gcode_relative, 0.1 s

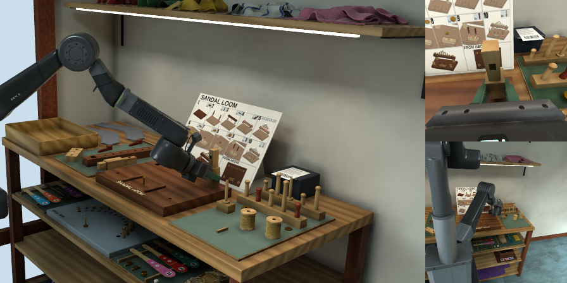R 727 -401 69, 87 0 -50, 0 -100 0, 33. Base. Camera -389 -1562 626, 67 70 -26, 73 -68 5

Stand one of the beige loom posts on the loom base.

G91 G1 X0.0 Y0.0 Z0.0 A0.0 B0.0 C0.0 S52.3
